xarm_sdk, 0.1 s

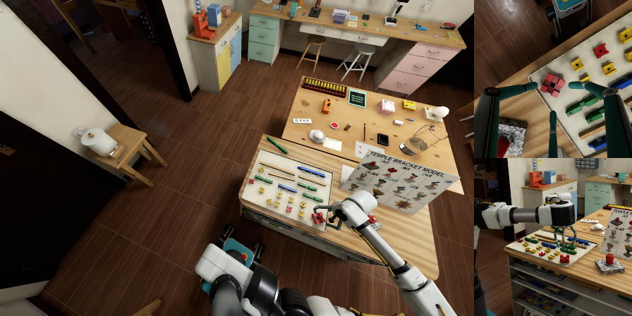R 491 -314 100, -1 0 -100, 81 59 -1, 75, tips 0 -44 199, 38 22 199, -38 22 199. Base. Camera 135 23 1007, 41 25 -88, 50 -87 -1
arm.set_servo_cartesian([491.1, -314.5, 100.1, -179.6, -0.1, 126.3])
arm.set_gripper_position(364)
arm.move_thumb(0.0, -43.6, 199.2)
arm.move_index(38.0, 22.2, 199.1)
arm.move_middle(-38.0, 22.2, 199.1)
base.move(0.0, 0.0, 0.0)

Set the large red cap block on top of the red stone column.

arm.set_servo_cartesian([491.0, -313.7, 85.6, -179.7, -0.1, 127.3])
arm.set_gripper_position(365)
arm.move_thumb(0.0, -43.3, 199.3)
arm.move_index(37.8, 21.9, 199.3)
arm.move_middle(-37.8, 21.9, 199.3)
